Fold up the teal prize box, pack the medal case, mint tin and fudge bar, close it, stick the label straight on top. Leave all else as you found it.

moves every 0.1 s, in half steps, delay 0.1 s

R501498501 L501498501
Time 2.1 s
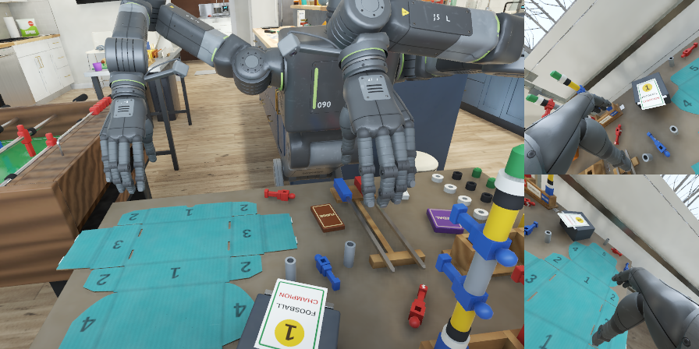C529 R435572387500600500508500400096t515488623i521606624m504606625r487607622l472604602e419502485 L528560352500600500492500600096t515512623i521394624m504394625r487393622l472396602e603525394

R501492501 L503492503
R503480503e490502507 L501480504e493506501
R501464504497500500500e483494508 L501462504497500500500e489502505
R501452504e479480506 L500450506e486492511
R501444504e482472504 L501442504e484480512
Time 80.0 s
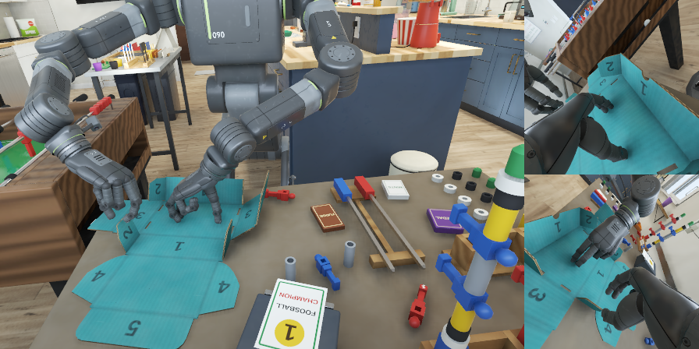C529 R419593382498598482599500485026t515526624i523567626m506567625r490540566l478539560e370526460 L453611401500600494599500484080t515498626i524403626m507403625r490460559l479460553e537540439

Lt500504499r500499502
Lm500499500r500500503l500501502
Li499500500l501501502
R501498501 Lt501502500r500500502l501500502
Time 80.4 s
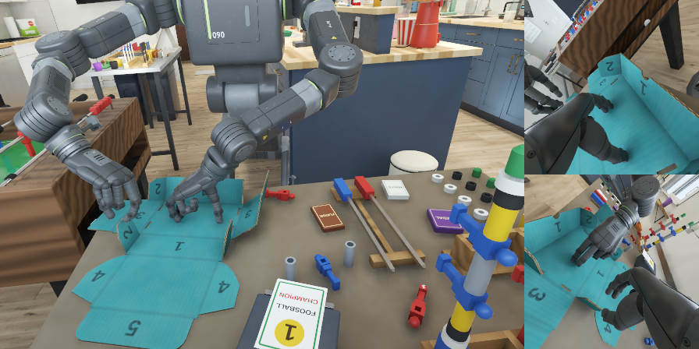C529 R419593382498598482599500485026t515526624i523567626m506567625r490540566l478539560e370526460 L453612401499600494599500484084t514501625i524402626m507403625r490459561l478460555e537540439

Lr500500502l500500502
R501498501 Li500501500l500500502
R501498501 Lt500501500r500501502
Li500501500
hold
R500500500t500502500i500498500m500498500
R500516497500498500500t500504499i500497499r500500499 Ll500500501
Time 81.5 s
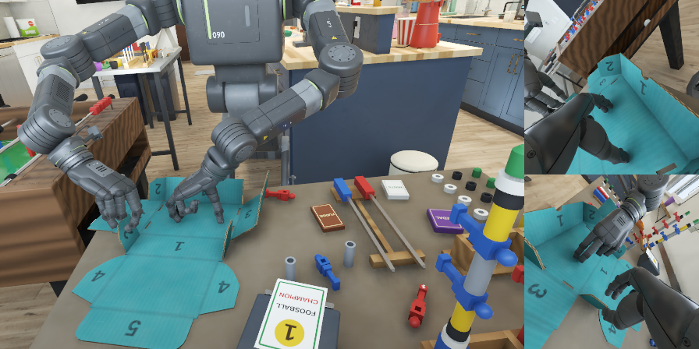C529 R419600381498598482599500486020t515529624i523564625m506565625r490540566l478539560e373529459 L453612401499600494599500484086t515503625i524402625m506402624r490460565l479461559e537540439

R500514497t501509498i500494499m500495499r500500499l500500499
Rt502515495i499491498m500492497r500500497l500500498
Rt502518494i499490497r500500497l501500497
Rt502520492i498489496m500490496r500500497l501501497
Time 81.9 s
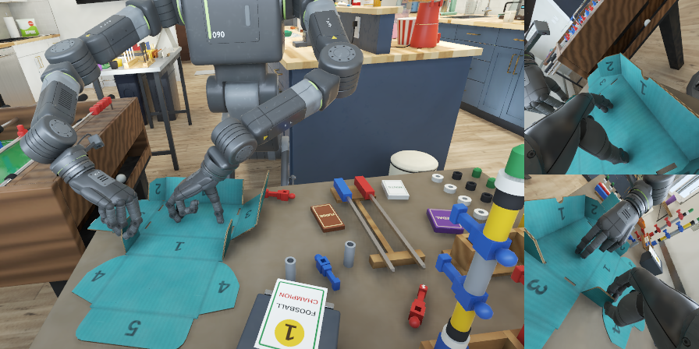C529 R419603380498598482599500486000t516542621i523556624m506557623r490540563l479539557e375531458 L453612401499600494599500484086t515503625i524402625m506402624r490460565l479461559e537540439

Rt502521490i498487494m499490496r500500497
Rl500500498
Rt503522489i498485494m499489495r500500497l500500498
Rt502516493i498487496m500493498l500500498
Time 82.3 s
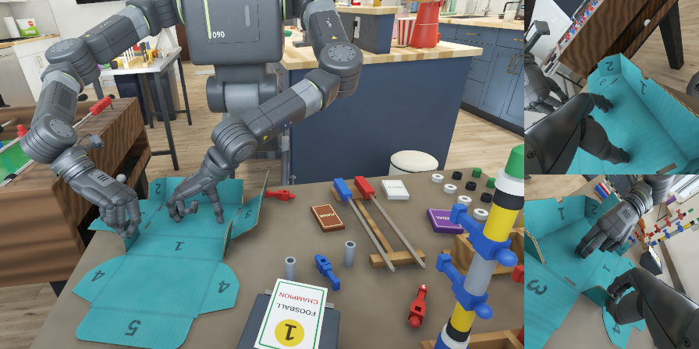C529 R419603380498598482599500486000t516543621i523556624m505555622r490540560l479540554e375531458 L453612401499600494599500484086t515503625i524402625m506402624r490460565l479461559e537540439

Rt501513495i498489496m501495498r500501497l500501498
Rl500501498
R500500503499500501500t501517492i497487495m500494497
R500496508487500504500t501516492i497489495m500495497r499501499l500501499
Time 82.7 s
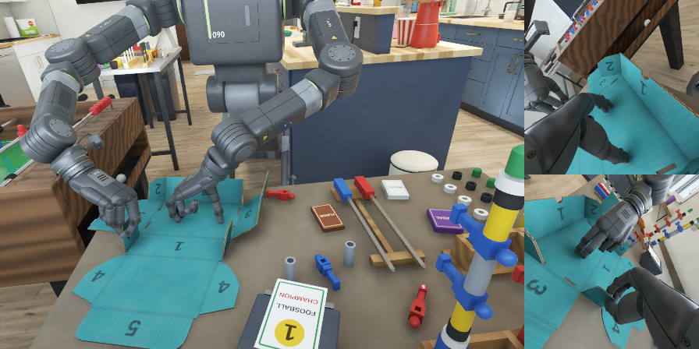C529 R419603380498598482599499486000t517542622i524555624m506554623r491541557l479541552e375531458 L453612401499600494599500484086t515503625i524402625m506402624r490460565l479461559e537540439

R501490518472498505500t501519490i497487494m500493496
R502486526462498506500t502522489i497485493m500492496r499501499
R503486527459500506500t502523488m500491496r500502499
R505488528460500505500i496485493e448486544
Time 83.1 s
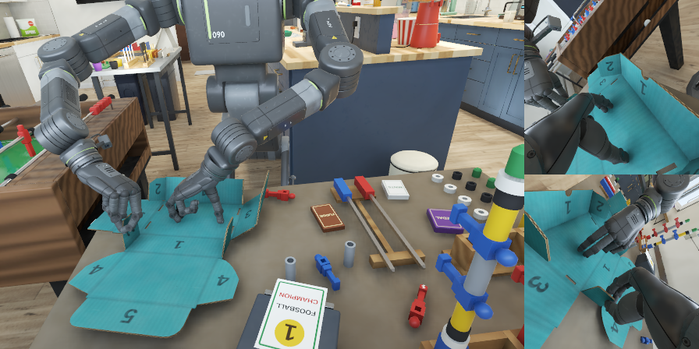C529 R419601382495593464599500486000t517542622i525555624m506554623r490542556l478541551e367530464 L453612401499600494599500484086t515503625i524402625m506402624r490460565l479461559e537540439

R505490528460500505500
R505492528462500506500
R506492530463498505500
R509494530463498505500e473532550
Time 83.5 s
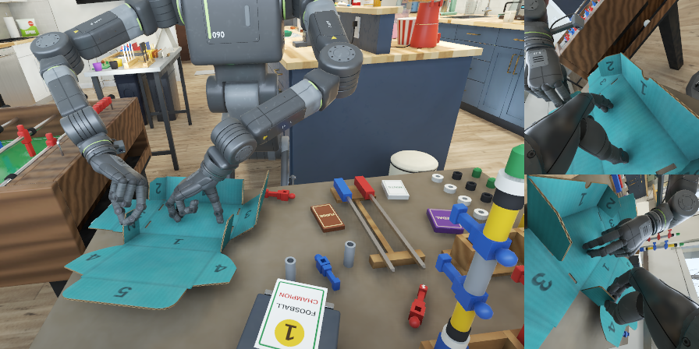C529 R419599385491581441599500485000t517542622i523555624m507554623r490543556l478541551e359527472 L453612401499600495599500484086t514503625i524401625m507402624r490460565l479461559e537540439

R510496531463498505500e480568569
R509498533463500505500
R505498534466500505500
R505500537472500505500
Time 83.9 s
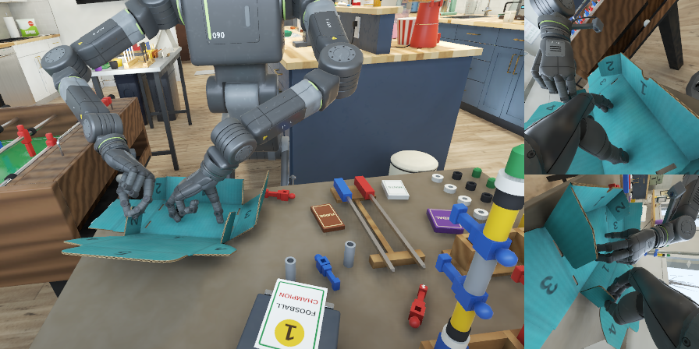C529 R420598390490564424599500486000t517542622i523554624m507554623r490543556l478541551e355537482 L453612401499600495599500484086t514503625i524401625m507402624r490460565l479461559e537540439

R505504540483500502500
R506508541496500501500
R506512541507500499500
R506518538514500498500
